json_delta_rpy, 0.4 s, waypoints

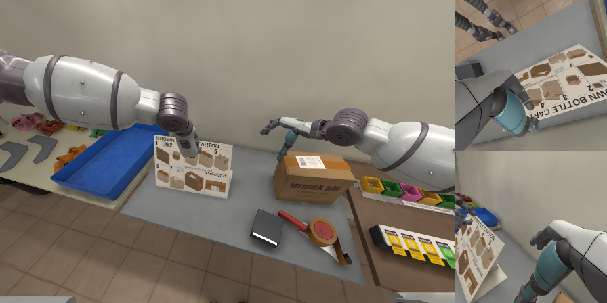R 593 -186 1107, 7 41 -91, 92 31 22, 115, tips 21 -10 153, 34 126 155, 9 125 155. L 626 141 1092, 85 -11 -52, 53 7 84, 8, tips 21 -38 153, 23 -78 155, 9 -55 93. Base. Head 0 46. Camera 131 0 1533, 70 0 -72, 0 -100 0

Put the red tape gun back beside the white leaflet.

{"right": {"position": {"x": -120.8, "y": -88.9, "z": -22.3}, "rotation": {"roll": -4.7, "pitch": 3.9, "yaw": 0.1}, "grip": 1.00, "thumb": {"thumb_x": 0.0, "thumb_y": -3.5, "thumb_z": -0.4}, "index": {"index_x": -0.1, "index_y": 3.7, "index_z": -0.9}, "middle": {"middle_x": 0.0, "middle_y": 5.4, "middle_z": -0.1}}, "left": {"position": {"x": 0.1, "y": 0.1, "z": 0.2}, "rotation": {"roll": 0.0, "pitch": 0.0, "yaw": 0.1}, "thumb": {"thumb_x": -0.1, "thumb_y": 0.5, "thumb_z": -0.2}, "index": {"index_x": 0.0, "index_y": -0.2, "index_z": 0.0}, "middle": {"middle_x": 0.0, "middle_y": 0.0, "middle_z": -0.1}}, "base": {"forward": 0.1, "left": 0.1, "turn_left": 0.0}, "head": {"pan": 0.2, "tilt": 0.1}}
